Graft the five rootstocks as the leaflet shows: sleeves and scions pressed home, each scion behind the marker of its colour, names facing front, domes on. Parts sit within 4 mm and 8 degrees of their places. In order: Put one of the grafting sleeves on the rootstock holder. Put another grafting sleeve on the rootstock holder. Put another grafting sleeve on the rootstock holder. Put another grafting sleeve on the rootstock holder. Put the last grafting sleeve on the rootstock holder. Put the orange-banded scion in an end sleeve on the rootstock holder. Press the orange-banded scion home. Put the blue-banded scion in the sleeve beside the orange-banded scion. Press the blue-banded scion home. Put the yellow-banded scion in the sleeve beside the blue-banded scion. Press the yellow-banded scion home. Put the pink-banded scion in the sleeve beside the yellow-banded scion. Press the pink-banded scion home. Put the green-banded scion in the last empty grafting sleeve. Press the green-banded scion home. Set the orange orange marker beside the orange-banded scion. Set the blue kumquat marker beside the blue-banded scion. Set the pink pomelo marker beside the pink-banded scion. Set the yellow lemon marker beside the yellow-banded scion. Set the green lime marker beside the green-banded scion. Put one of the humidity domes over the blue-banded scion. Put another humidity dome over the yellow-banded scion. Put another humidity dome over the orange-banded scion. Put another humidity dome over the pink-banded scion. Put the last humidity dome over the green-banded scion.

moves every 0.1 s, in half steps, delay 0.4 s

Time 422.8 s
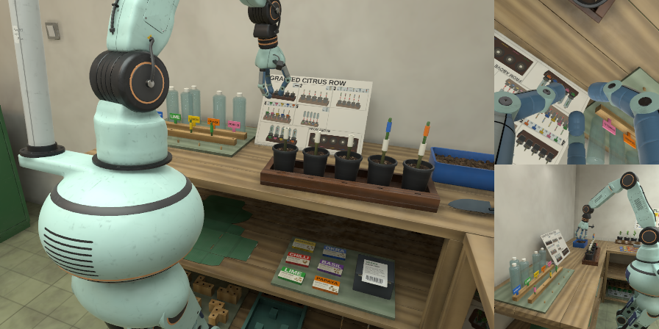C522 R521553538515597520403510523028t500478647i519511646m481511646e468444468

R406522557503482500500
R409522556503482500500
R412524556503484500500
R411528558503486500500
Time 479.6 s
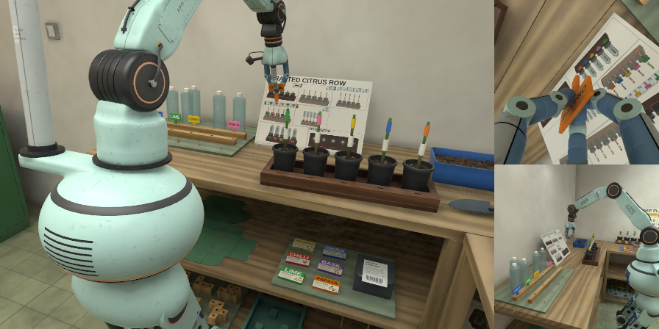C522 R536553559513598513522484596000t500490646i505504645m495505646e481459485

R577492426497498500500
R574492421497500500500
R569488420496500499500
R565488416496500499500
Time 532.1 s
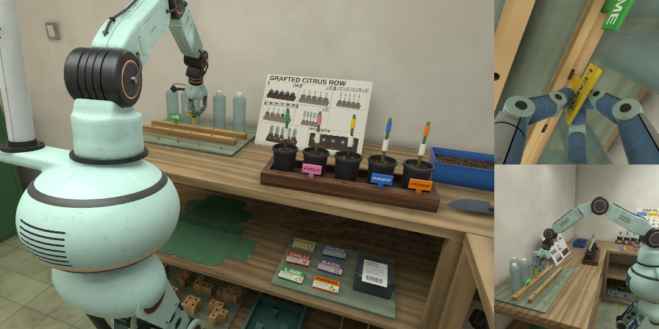C522 R450591612491594531540474588000t500489647i505504646m495504646e444484519

hold
R502486494
R509472487
R522458471
R535452459499500502500
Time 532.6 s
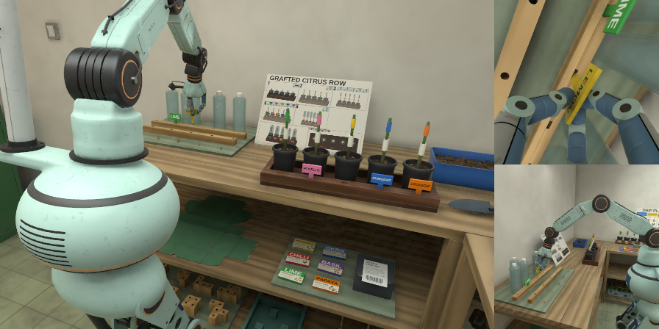C522 R449589611491595531540475588000t500489647i505504646m495504646e444483519

R547448448497498500500
R557446441497498500500
R563448436496498502500
R569452433
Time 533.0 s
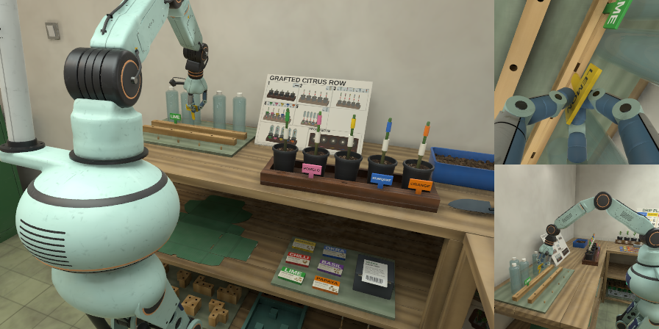C522 R453582606491594531540475588000t500489647i505504646m495504646e446475514

R573454434
R573458436494498500500
R576460436
R575462438496498502500
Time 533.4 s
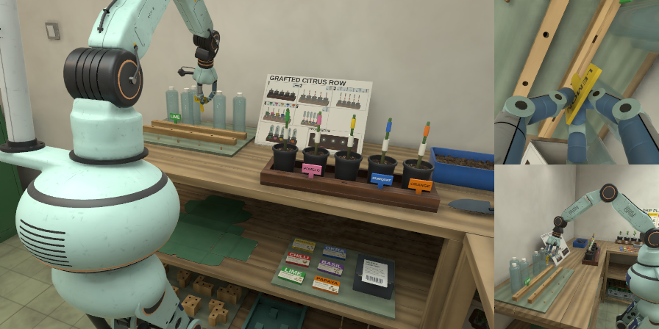C522 R465571593490595530539476589000t500489647i505504646m495504646e452463503

R576464436496498502500
R579466436494498500500
R582468436
R580470437496498499500
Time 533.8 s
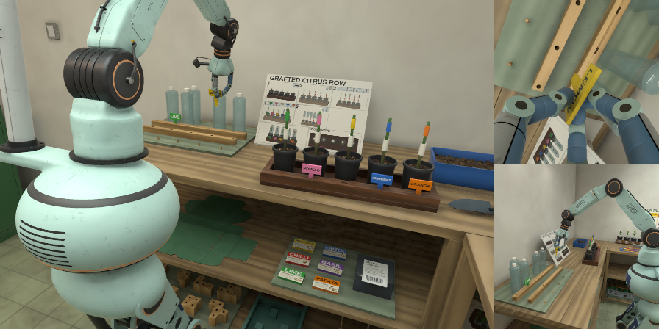C522 R482562579489595528538478590000t500489647i505504646m495504646e457457493

R579472433494498500500
R577474432494498500500
R579474430496498502500
R576476428496498502500
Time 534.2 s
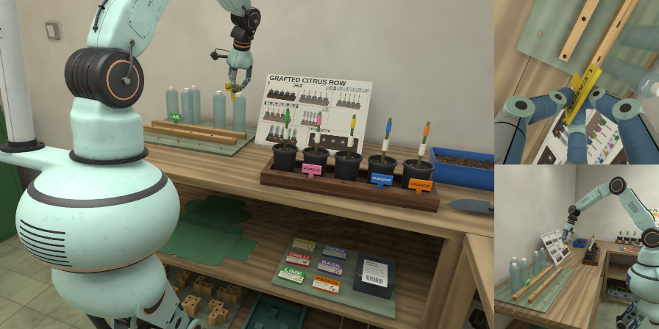C522 R499554565488596525537481591000t500489647i505504646m495504646e463454486

R570480425494498500500
R567480423
R565484419494498500500
R562486416
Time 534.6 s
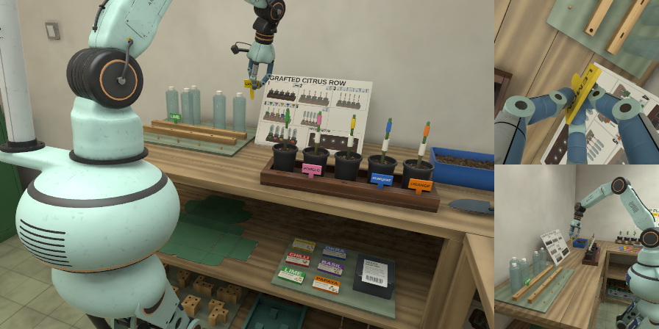C522 R516548550486596522536484592000t500489647i505504646m495504646e469453480

R562492413496498502500
R559498411494498500500
R559506411494498500500
R557512412
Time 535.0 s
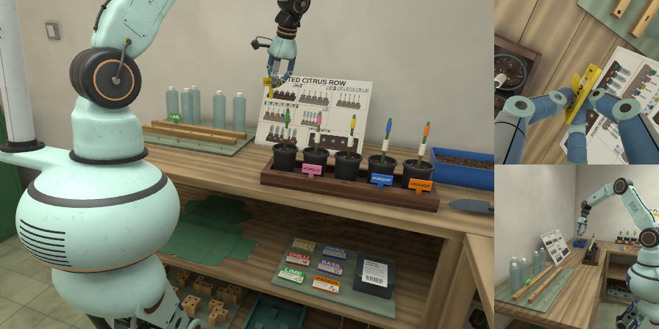C522 R531544533485597519534487593000t500489647i505504646m495504646e474453473

R556524416497498500500
R556534419494498500500
R558546426
R560556430496498502500
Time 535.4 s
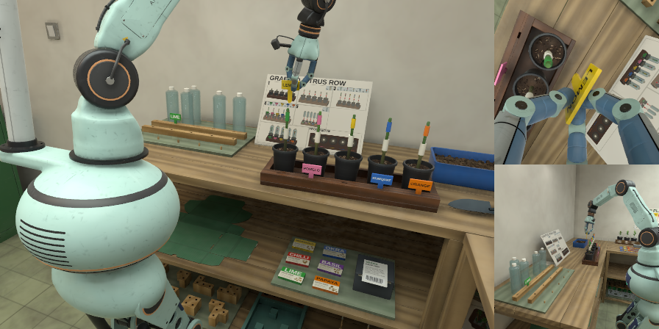C522 R544544513484597517533489594000t500489647i505504646m495504646e481455467

R559564438
R557568446496500499500
R556576451496500499500
R554578456
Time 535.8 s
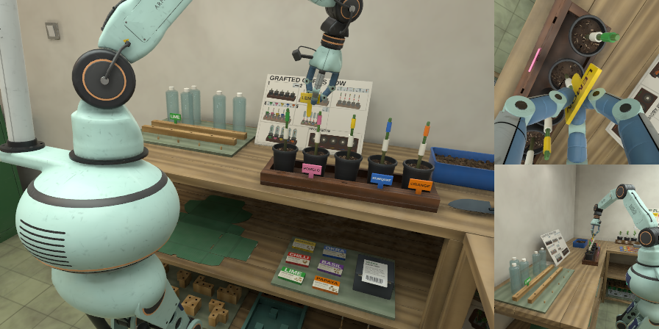C522 R557553496483597514532492594000t500489647i505504646m495504646e492462463

R548580462498498499500
R543578468498498499500
R532570478
R524558484498500499500
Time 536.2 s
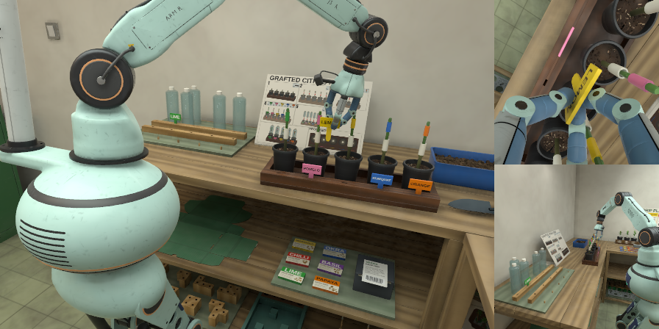C522 R570568484482598512531494595000t500489647i505504646m495504646e505475460

R516544490
R508532497498500499500
R503516500
hold
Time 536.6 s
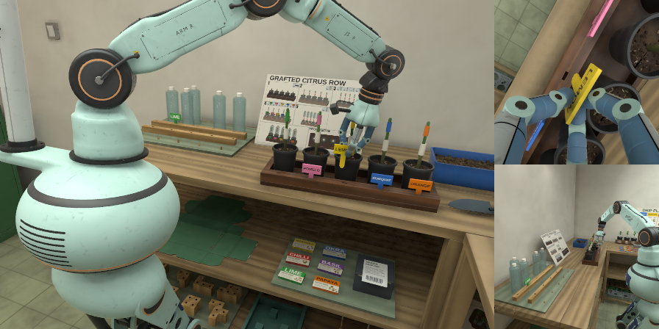C522 R578584478481598511530495595000t500489647i505504646m495504646e513488458

hold
hold
hold
R498504499
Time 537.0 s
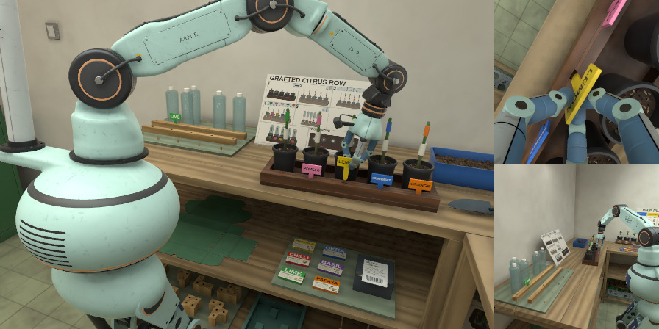C522 R580590477482598510530496595000t500489647i505504646m495504646e514491458

R498510499
R501512498
R503512500
R500512500
R499512502
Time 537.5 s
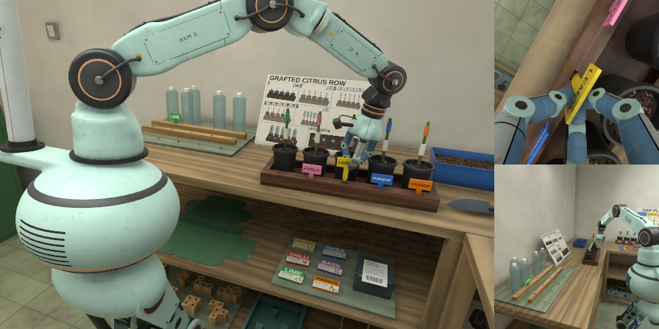C522 R580591477482598510530496595000t500489647i505504646m495504646e514492458

R500510500
R500510500
R500510500
R500512500
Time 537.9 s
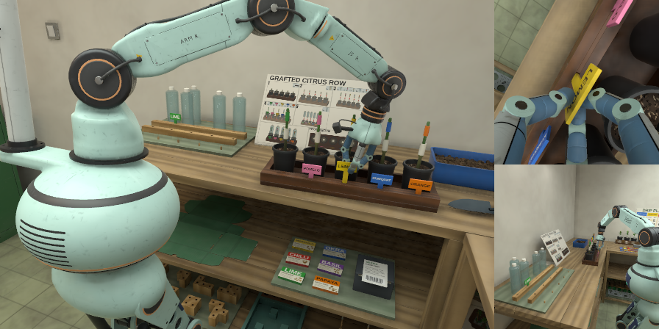C522 R580594477482598510530496595000t500489647i505504646m495504646e515493458

R502512501
R502512501
R500512500
R500510500
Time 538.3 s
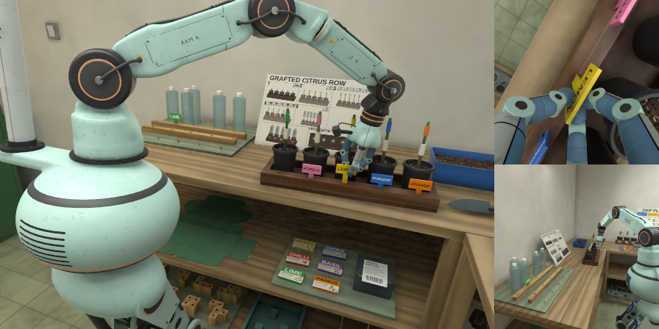C522 R580596477482598510530496595000t500489647i505504646m495504646e515495458

R500508500
hold
hold
Rt500513493i486491490m515491489
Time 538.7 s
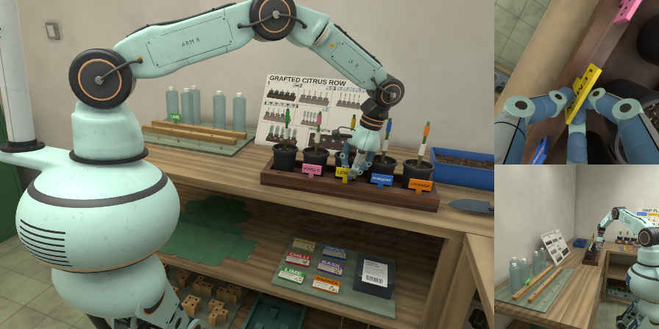C522 R580598477482598510530496595000t500489647i505504646m495504646e516496458

Rt500503499i496498498m504498498
Rt500498500i501501500m499501500
Rt500497500i503502500m497502500
Rt500496500i503502500m497502500
Rt500498500
Ri503501500m497501500
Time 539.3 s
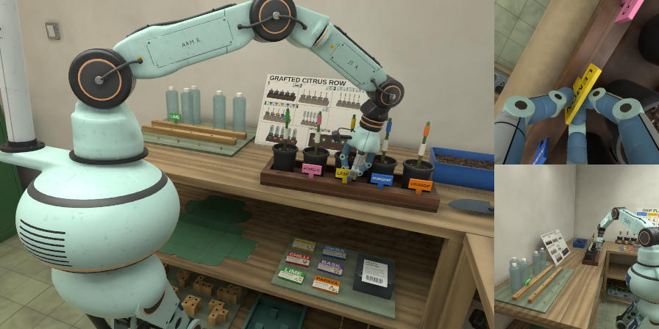C522 R580599477482598510530496595001t500488647i506504646m494504646e516496458

Rt500501499m497501500
R500494500t500494499i508504500m491504500
R502480501t500493499i509505500m491505500
R500464500t500494500
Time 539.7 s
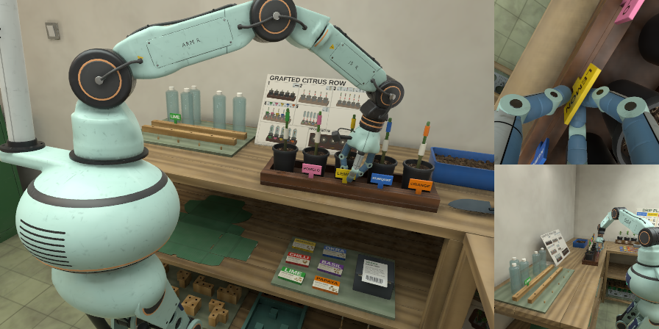C522 R580599477482598510530496595009t500485647i509506646m491506646e516496458

R492442501503496497500
R479426503505492497500
R465412510507488495500
R456408517505486494500
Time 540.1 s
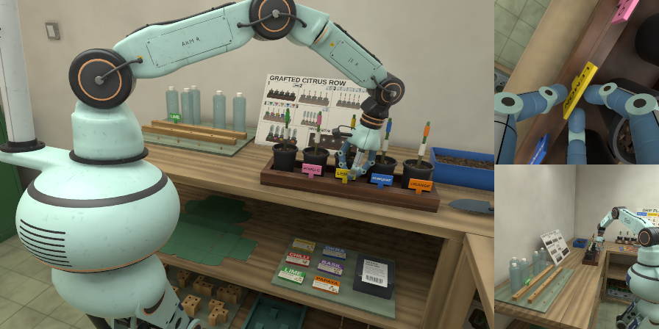C522 R580595478482598510530496595025t500479646i517510646m483510646e515494458

R447406525507484492500
R440414530507484492500
R433420538507484492500
R430428545507482492500
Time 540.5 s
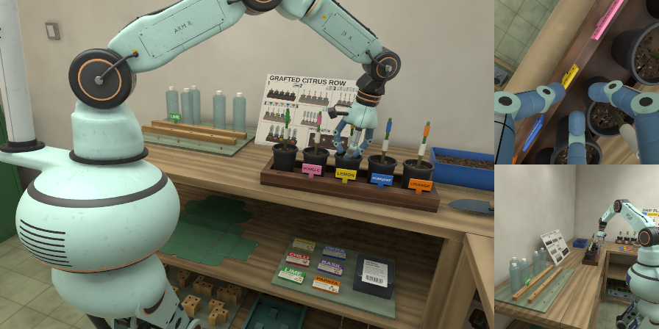C522 R573577480485598513522490597028t500478646i519511646m481511646e506476458

R429440552507480492500
R424450561508478491500
R424464567508476491500
R424476569506476490500
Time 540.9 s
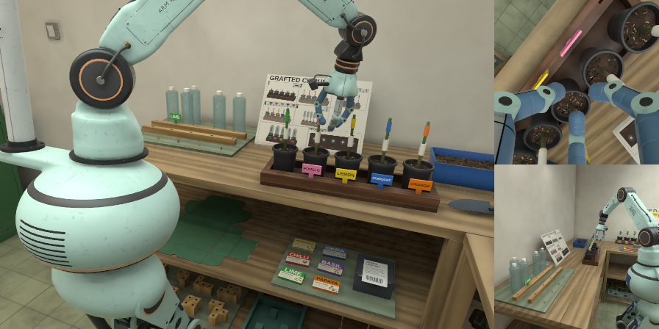C522 R559560487491598517509484598028t500478646i519511646m481511646e490459459

R425486575508476488500
R425492578508476488500
R425496578506474487500
R425502578506474487500
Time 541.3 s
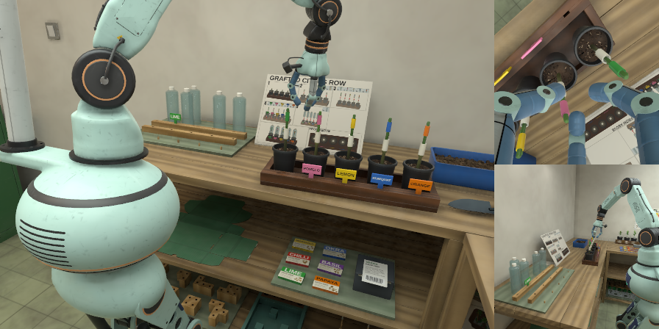C522 R542551501495598521490479597028t500478646i519511646m481511646e474448462

R424506579506472487500
R425510578505472485500
R425512578505470485500
R424512579505470485500
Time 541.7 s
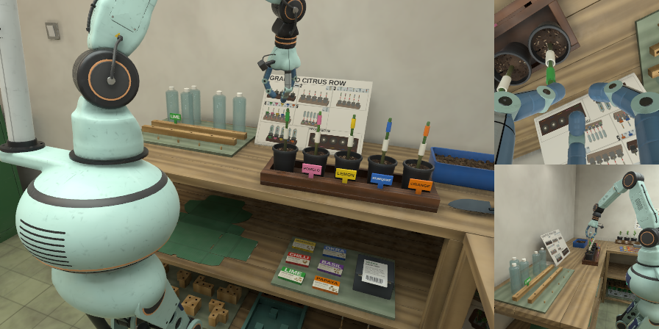C522 R526550518501597525470477592028t500478646i519511646m481511646e462443465

R425512578505470485500
R423514577505470485500
R423514574503470484500
R422514572503470484500
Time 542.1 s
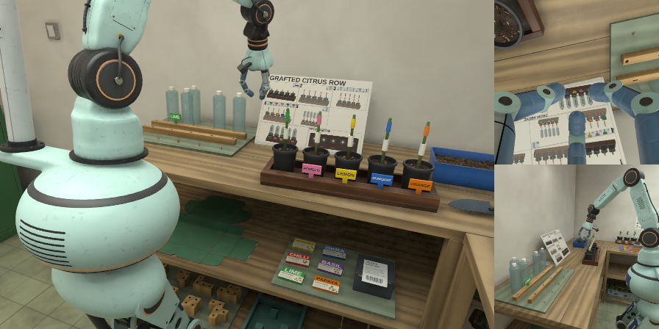C522 R509553535506596528448479583028t500478646i519511646m481511646e455442468

R419514573503470484500
R419514570502470486500
R416514570502470486500
R417514568502470486500
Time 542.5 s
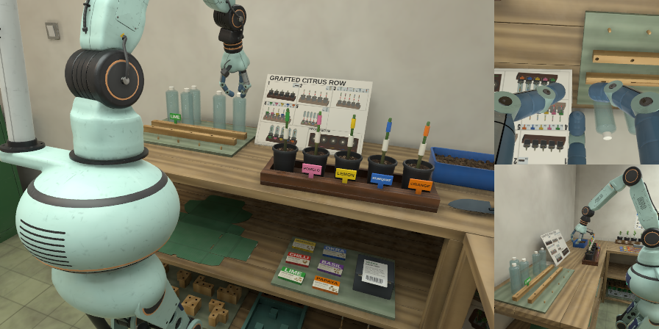C522 R492556552511594532428485568028t500478646i519511646m481511646e450443474

R416514570502470486500
R417516568500470484500
R418518567500472484500
R416522567500472487500
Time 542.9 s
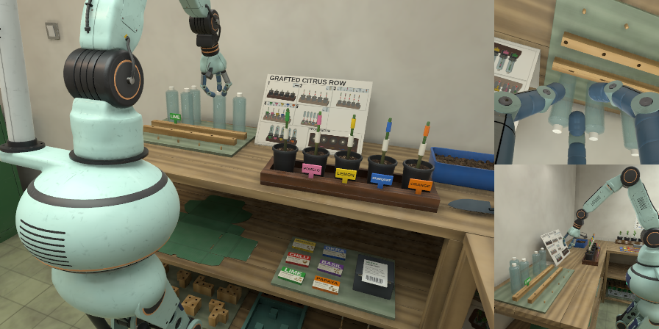C522 R474559567514592536413494549028t500478646i519511646m481511646e445445481

R418526567500472487500
R423530568500474487500
R423534571500476487500
R426536571500476487500
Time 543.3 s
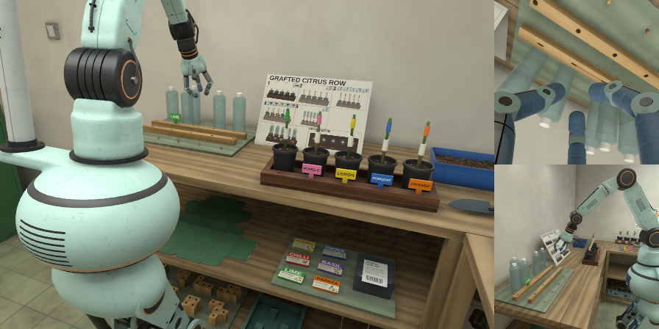C522 R456563582516591539405505529028t500478646i519511646m481511646e439450491

R430542572501476490500
R437546570501478490500
R441550568501480490500
R451548563501484493500
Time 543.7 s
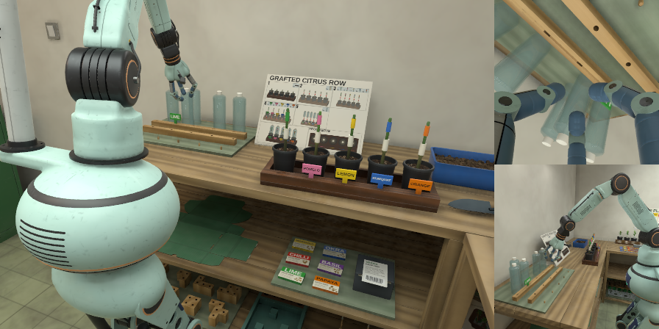C522 R439570597518589542402515511028t500478646i519511646m481511646e431460503

R466546552502488494500
R476542543501490496500
R491534529500492497500
R498524517501496498500
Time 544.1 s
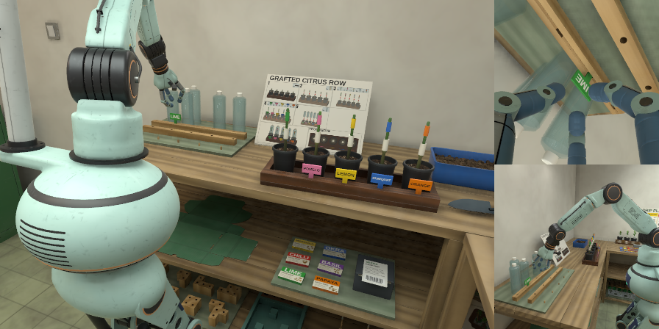C522 R426580611518588544402522496028t500478646i519511646m481511646e425474515

R502512507
hold
hold
R505506510t500501500i499499500m501499500
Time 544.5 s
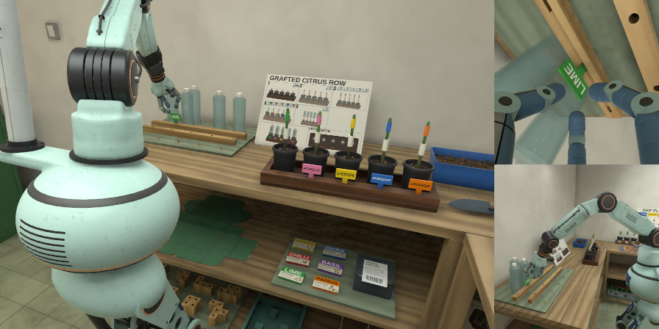C522 R423588618518588545403524490028t500478646i519511646m481511646e423483520

R509516521t500505498i495496498m506496498
R512528526t500503500i497498500m503498500
R512532526t500505498i494497498m506496497
R509532521t500511496i487493494m513492493
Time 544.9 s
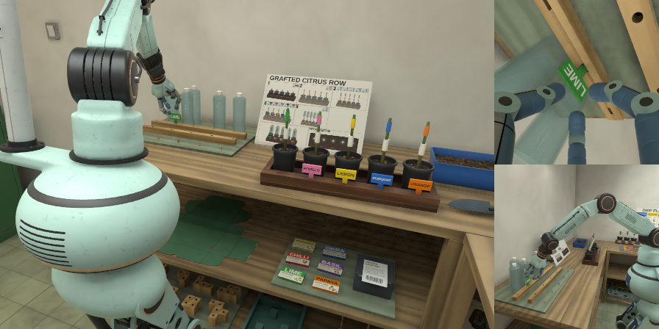C522 R423589619518587545403524491028t500478646i519511646m481511646e423484521

R505530512t500502499i498499499m503498499
R503524505t500506498i492495497m508496497
R503520503t500502499i496498499m505500499
R500512503t500501500i499499500m501501500
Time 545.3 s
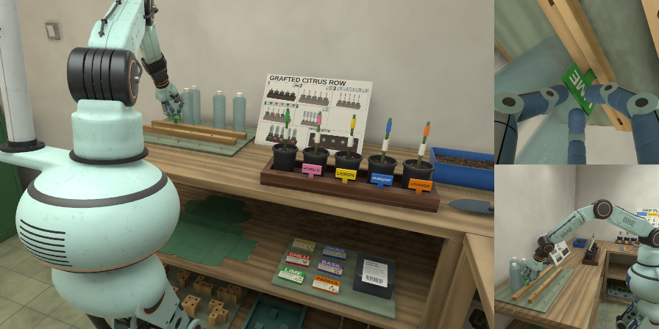C522 R426595625518588545403524491013t500485644i512507644m488507644e424492525

R500504503t500499501
R502496501
R500490500
R500484497t500501500i497498499m501500500
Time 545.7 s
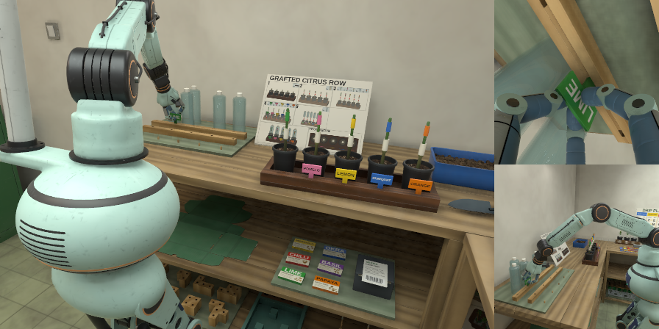C522 R426599625517588545403524491008t500487644i512507644m491503643e424495526

R498480493
R493476486m502500500
R491476479t500502499i496498499
R488476474
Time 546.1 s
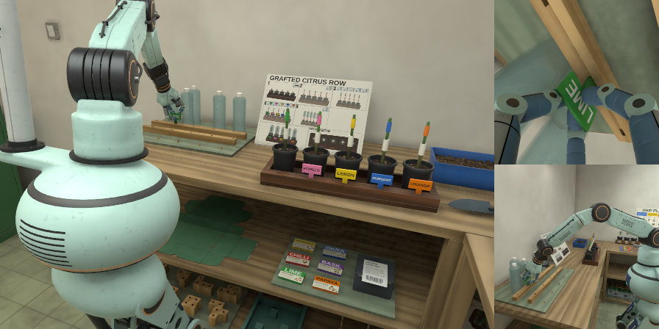C522 R426597625517588545403524491010t500486645i513507644m490505643e424494525

R489478472t500502499i496498498m503499499
R490482475t500503499i495497498m504499498
R493488483t500504499i494497497m505498498
R497494492i493496497m505498498
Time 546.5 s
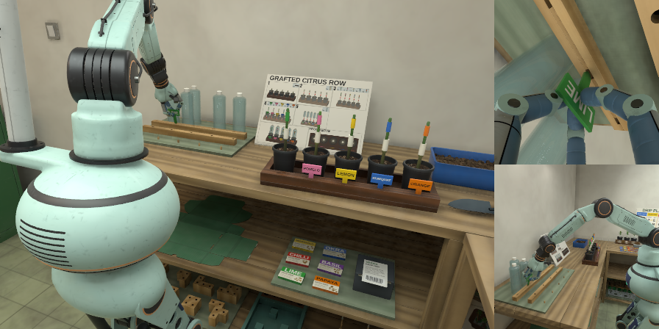C522 R424592621518587545403524491007t500488644i511506644m491504644e423487522

Rt500505498i492496496m507497497
Rt500505497i491495495m508497496
Rt500506497i490494494m509496495
R501498498t500507497i488493493m509496495
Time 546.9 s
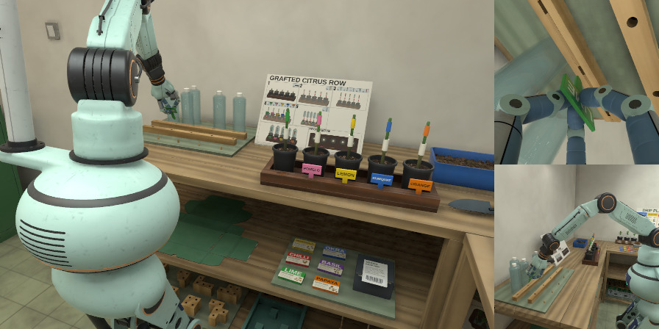C522 R423589617518587545403524491004t500490644i510506644m492503643e422482520

R501486490t500507497i487493493m510496495
R503474481t500508496i486493492m511496494
R513464464497500500500t500509496i485492491m512495493
R527458444496500499500t500510495i484491490m513495492
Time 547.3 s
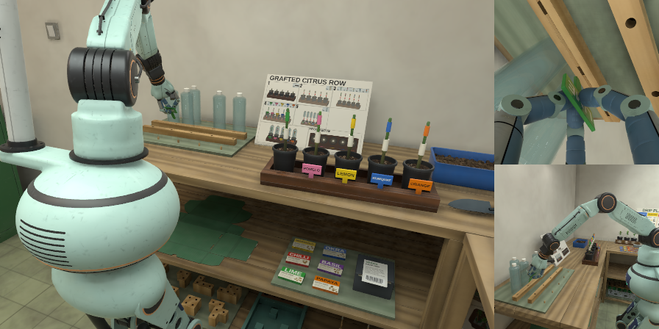C522 R423589617518587545403524491002t500491644i510505644m494502643e422482520

R541458427494498500500t500511494i483490489m514494491
R549460418494498500500t500511494i482489488m516494490
R556464416493500499500t500512493i481489487m517493489
R560468415492500501500i480488486
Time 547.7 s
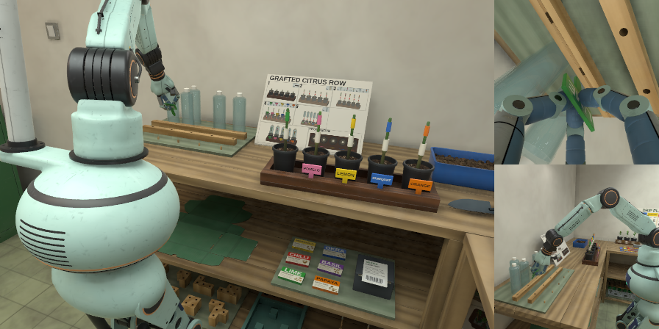C522 R426582609518588544403524490001t500492644i509505644m494502643e424473514

R565474416492500501500
R566478417492500501500
R571482418489500501500
R573486418489500501500t500513492m518493488
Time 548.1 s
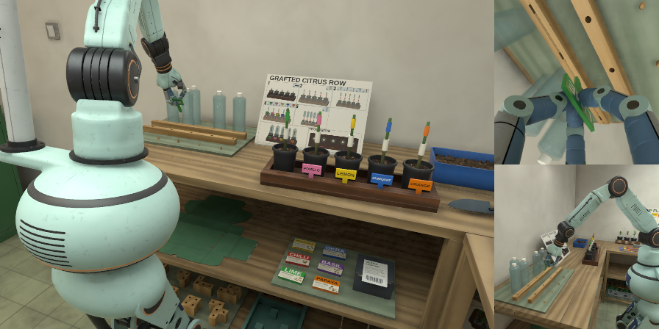C522 R438574591517590541403523488000t500492644i509505644m494502643e431459502

R574490421489500501500
R575492419487498502500
R575494419487498502500
R575496419487500502500
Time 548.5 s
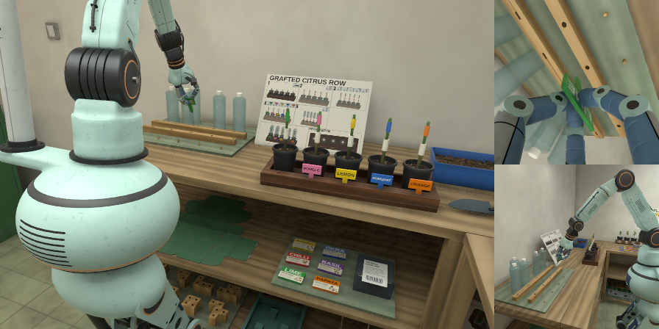C522 R453570573516592535403522487000t500492644i509505644m494502643e438450490

R572494420487500502500
R569492417487498502500
R569492414487498502500
R569494414487500502500
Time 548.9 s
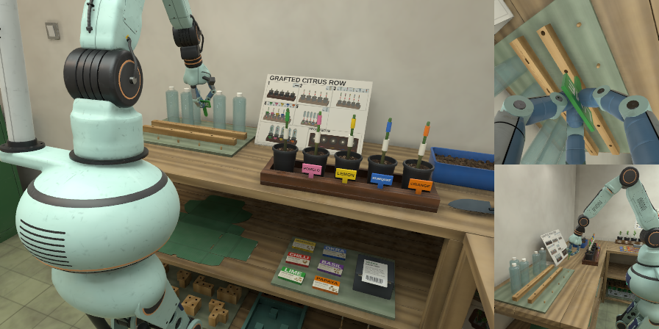C522 R469568555514595528403519484000t500492644i509505644m494502643e444445481

R568496416486500504500
R570498415486498504500
R572504417486498504500i479488485m518494488
R572510417486498504500
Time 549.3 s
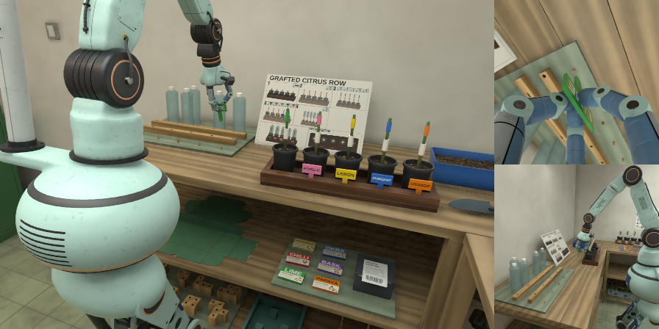C522 R484567537511597520403515482000t500492644i509505644m494502643e448442473

R574516421487498502500
R578524422487498502500
R577532429487500502500
R577542435487500502500
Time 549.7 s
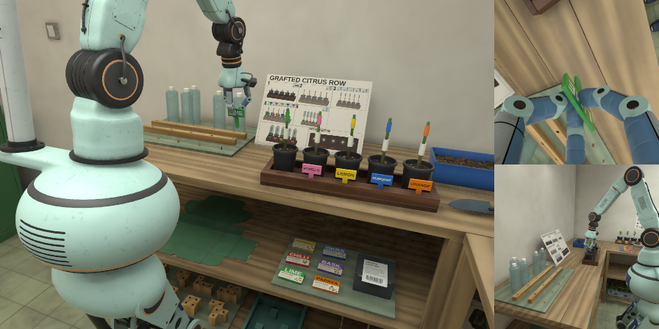C522 R499567519507599511403509479000t500492644i509505644m494502643e454442469

R574548442490498502500
R567554450490498502500
R554554462492500501500
R539552473494500500500t500512493m519495488
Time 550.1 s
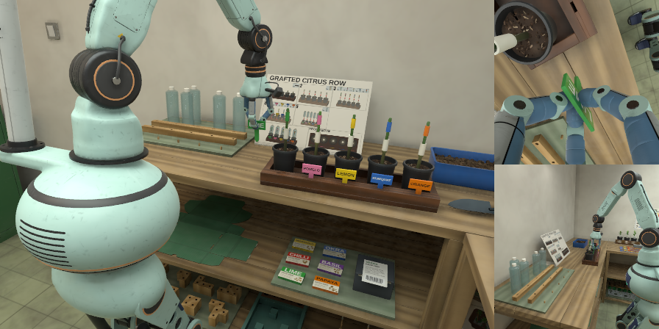C522 R516574503504600503403505478000t500492644i509505644m494502643e465446469

R523542486
R511532494497500500500
R504518498
R500506500498500499500
